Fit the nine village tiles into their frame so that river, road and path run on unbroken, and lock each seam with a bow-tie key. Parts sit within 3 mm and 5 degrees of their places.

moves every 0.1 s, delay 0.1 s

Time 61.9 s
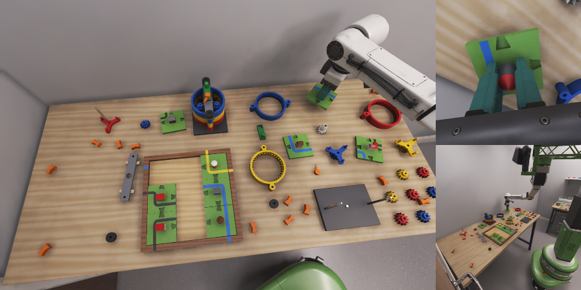C566 R589648366500600501436501423021e614580284 E470565

R462487468499493500500
R457494465500492500500e497515485
R453498464500491500500e493517488
R452499466499491500500
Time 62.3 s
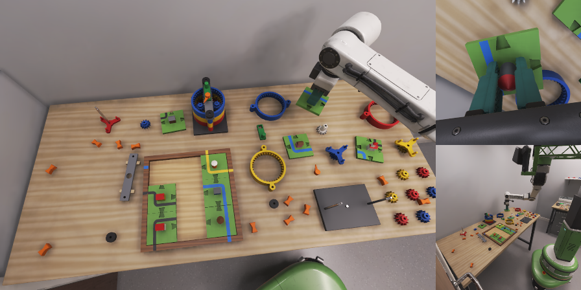C566 R574642353500600501444501417020e615583278 E470565

R452500467499491500500
R452500467499491501500
R451500468500491501500
R450500470500491500500
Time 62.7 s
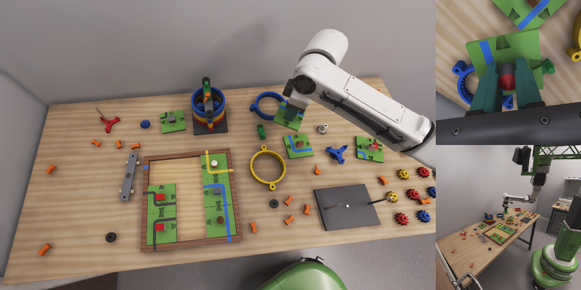C566 R553641339500600500456500410020e611589276 E470565

R448500472500490500500e482505514
R448500473500490500500e484497522
R449500473500491500500e478499522
R448500474499491500500e471505518
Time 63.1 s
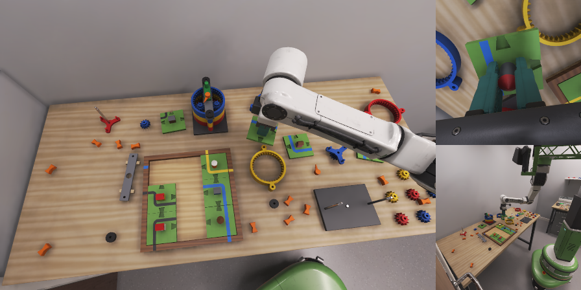C566 R531641326500600501470501405020e603591281 E470565

R447500476499491501500e467503521
R446500477500491501500e466495529
R446500479500491500500e462496527
R446499480500491500500
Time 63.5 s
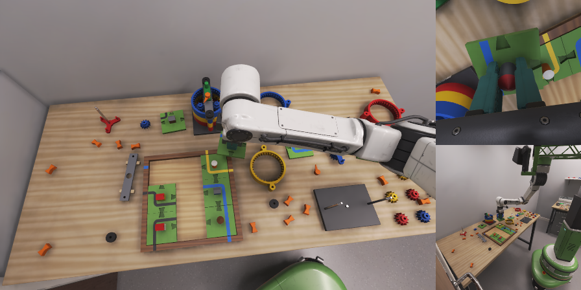C566 R508641315500600500483500401020e590591292 E470565

R445499480500491501500
R445500482500491501500
R444501483500491501500
R445502485500491501500
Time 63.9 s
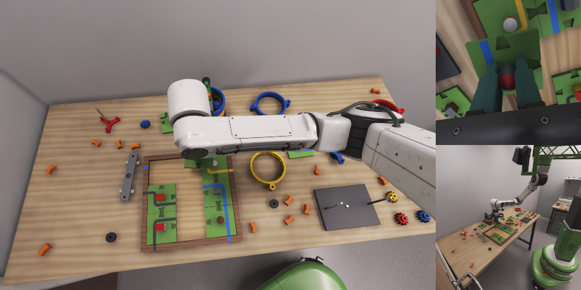C566 R484641307501600500496500400020e569591299 E470565

R449506487500492500500
R455510490500493500500
R469514494501495501500
R485515498501497501500
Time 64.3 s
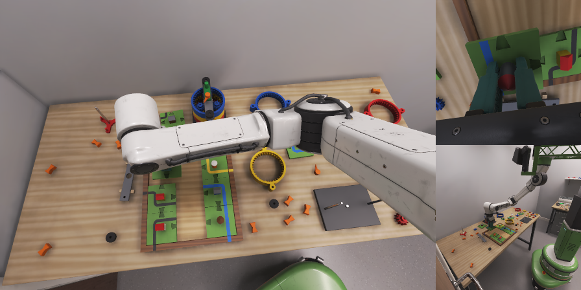C566 R462644301501600499509499400020e547589302 E470565

R495509500
R499503500
hold
hold
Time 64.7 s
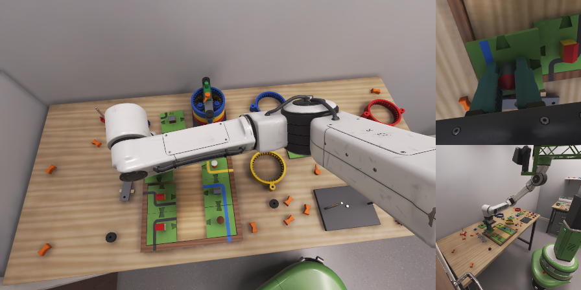C566 R458648300500600500511500401020e543589301 E470565

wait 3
R501499501
hold
R500499500
hold
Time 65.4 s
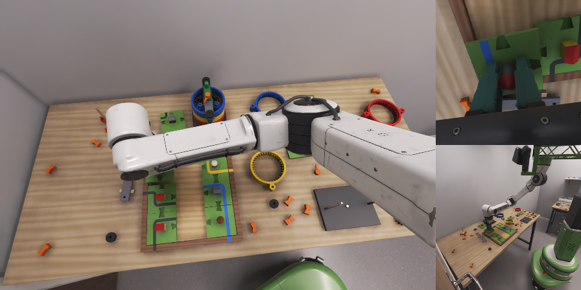C566 R458648300500600500511500401020e544589301 E470565

hold
R499507500500501500500
R499515500500502500500
R499516499
R500513500
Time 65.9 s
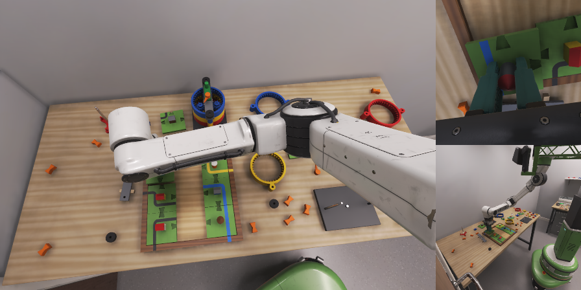C566 R458652300501600500510500400020e543590300 E470565

R500510500
R500508500
R500505500
hold
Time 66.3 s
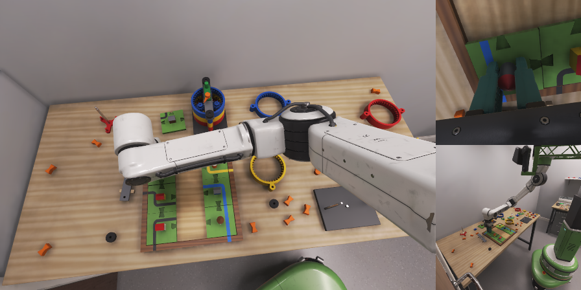C566 R458657300501600500509500400020e543591299 E470565

hold
R500500500500500500513
hold
hold
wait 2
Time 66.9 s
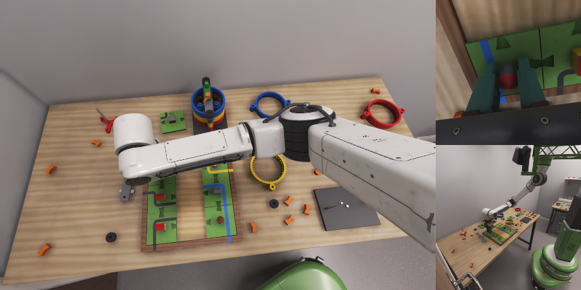C566 R458657300500600500509500400030e543591298 E470565

hold
R500498500
R500490500
R500481500500501500508
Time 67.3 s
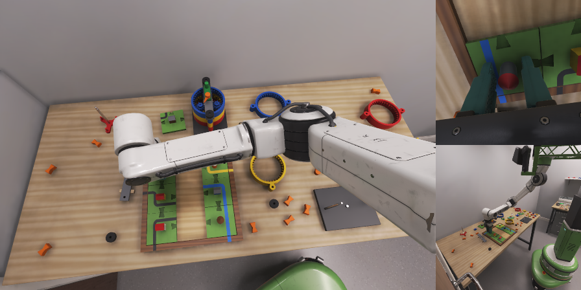C566 R458656300500600500510500400033e543591298 E470565

R500471501500502500500
R500467504500504500500
R502473513500512500500
R503482523500521500500
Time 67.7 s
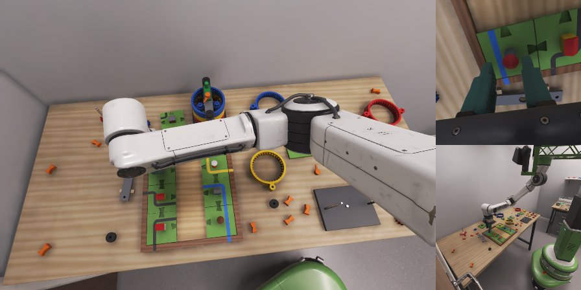C566 R458644302500600501504501400037e543589301 E470565

R503491530500528500500
R503496533500532500500
R504499535500533500500
R504500535500533500500
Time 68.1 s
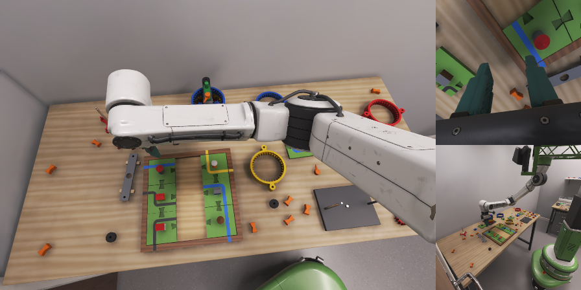C566 R459641315500600500462500408041e544588302 E470565

R503500535500533500500
R503500535500534500500
R504500535500533500500
R504501534501532500500
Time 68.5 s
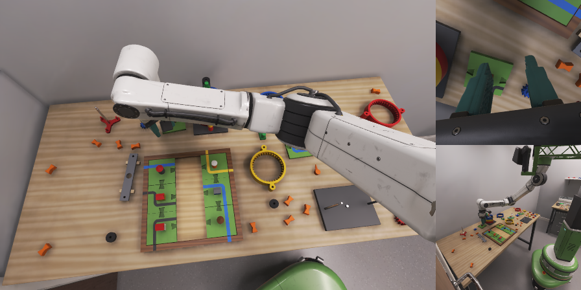C566 R460641330500600499422500438041e541587302 E470565

R503504532501530500500e491498500
R502509528501527500500e490498499
R502514518500518500500e492500498
R501514509500508501500
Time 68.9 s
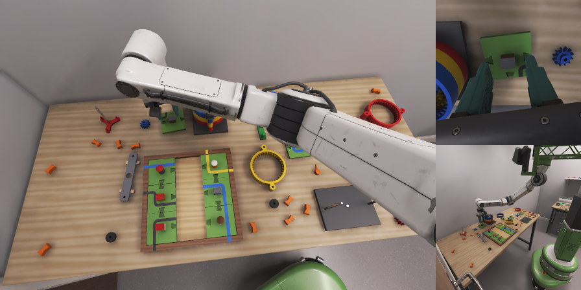C566 R462644343501600500403501476041e537585303 E470565

R501510503
R500503501501501500500
hold
hold
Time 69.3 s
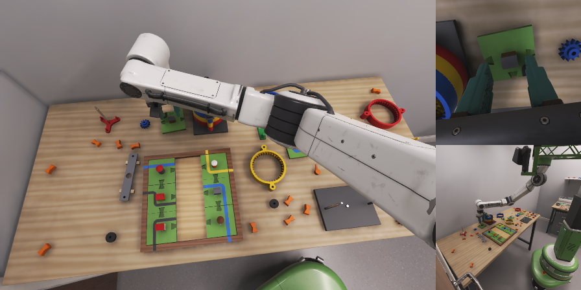C566 R462647344500600500402500480041e536586302 E470565

R499507503500499500500
R499515505500498500500
R499522504
R500525502
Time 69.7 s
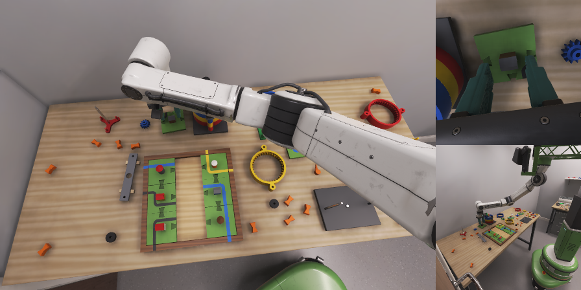C566 R461651346500600500402500479041e535585302 E470565

R500520500
R500512499500500500474
R500505500
hold
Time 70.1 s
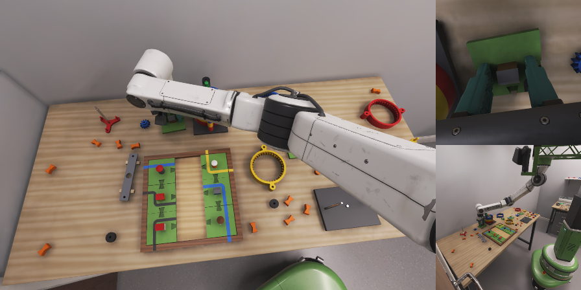C566 R461659346500600500402500479041e532586301 E470565

hold
hold
hold
hold
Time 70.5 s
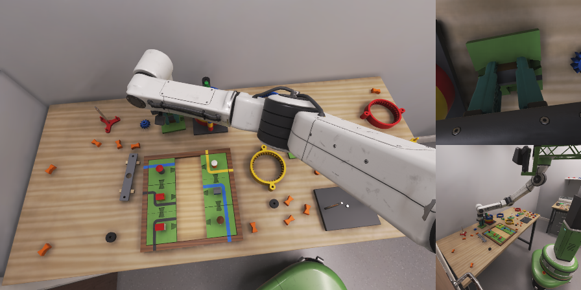C566 R461659346500600500402500479022e532586301 E470565

hold
R500499499500500500493
R500491499
R500481500
R501470498
R502466492e511501502
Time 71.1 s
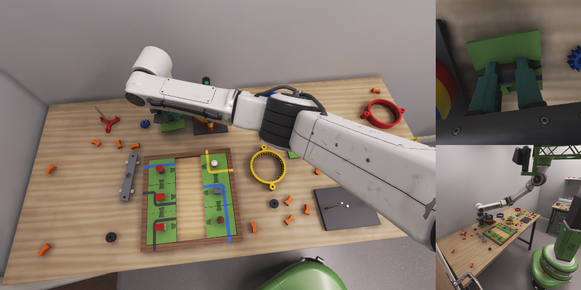C566 R461655346500600500402500479022e534586302 E470565

R506469479500501500500e518505500
R508477465e526504502
R511486453500502500500e531504502
R514494445e530508498
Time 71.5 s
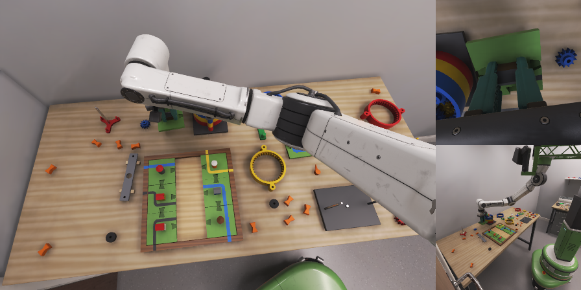C566 R463643337500600501402500479022e542587302 E470565

R514498442499502499500e527508496
R514500442499502499500e522508494
R514501442499502500500e520505496
R515501442499502500500e517506494
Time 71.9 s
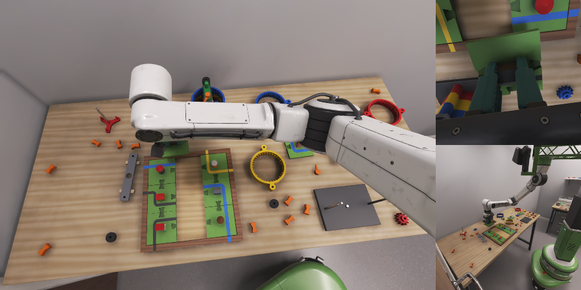C566 R469641314500600501402500482022e554590301 E470565

R515501442499502499500e513503497
R514501442499502499500e509506493
R514501442499502500500e506503496
R514502443499502500500e503503496
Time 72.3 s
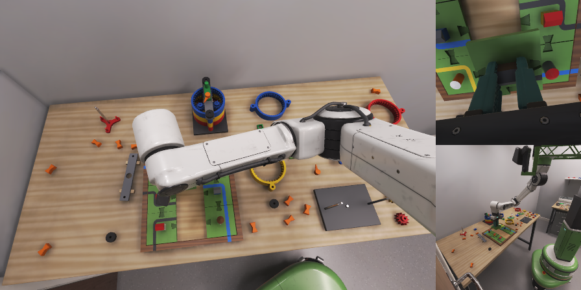C566 R476641289500600501401500485022e560593298 E470565

R513507448500502499500e501508491
R511512455e500513486
R507515470500501500500e501510488
R504515485e502506493
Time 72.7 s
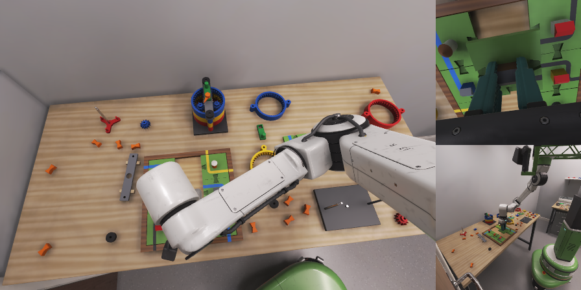C566 R481644267500600501401500488022e561596295 E470565

R502510494
hold
hold
hold
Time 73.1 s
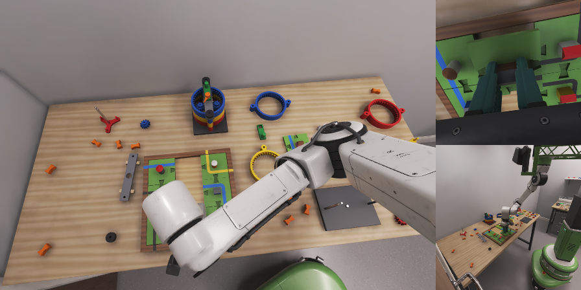C566 R482648262500600500401500489022e562598293 E470565

R500507500
R500515499
R500516499
R499513500e500500500
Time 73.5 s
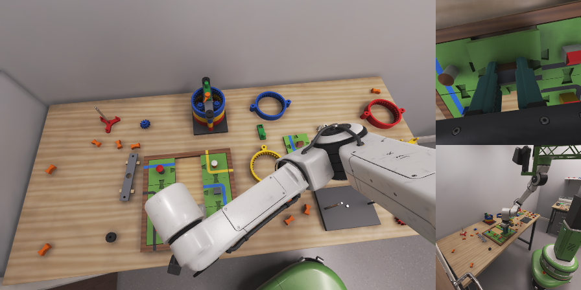C566 R482652262500600500401500489022e562598292 E470565

R500511500
R500509500
hold
hold
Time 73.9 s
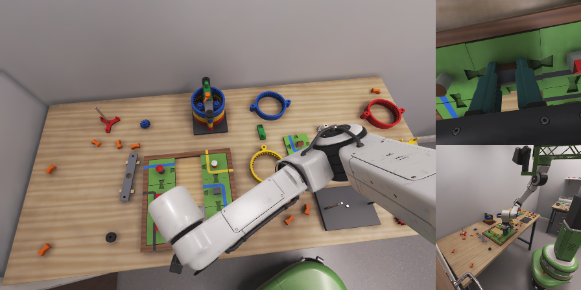C566 R482657262500600500401500489022e562599291 E470565

hold
R501500500500500500514
hold
hold
hold
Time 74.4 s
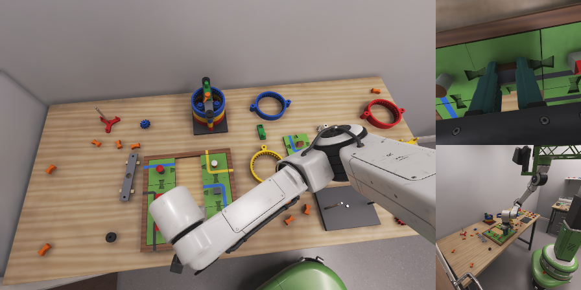C566 R482657262500600500401500489022e563599291 E470565

hold
hold
R500494500
R500484500
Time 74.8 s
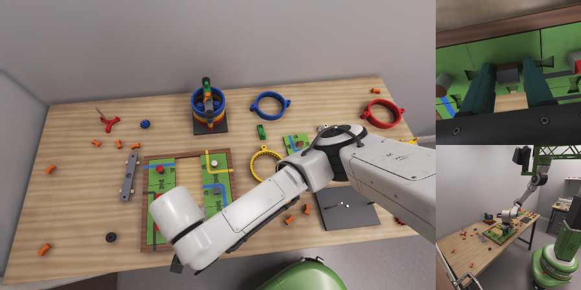C566 R482657262500600500401500489036e563599291 E470565

R501474501e498496505
R502467503e498494508
R508468511500500500503e506491510
R517478524e520487512
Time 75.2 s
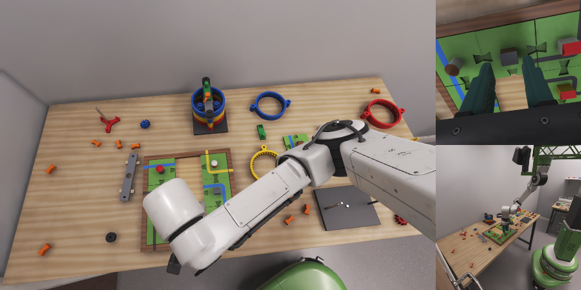C566 R483645263500600500401500489036e562597293 E470565

R527488536e535482513
R536496543e546478512
R541499546e552475509
R544500545
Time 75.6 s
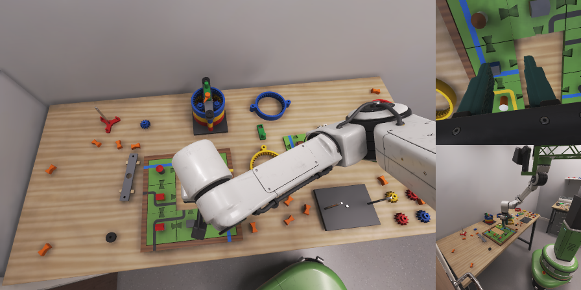C566 R496641280500600500401500489039e576590299 E470565

R546499543e553486487
R549500540e551494475
R550500538e546498467
R552500536500499499500e541500464
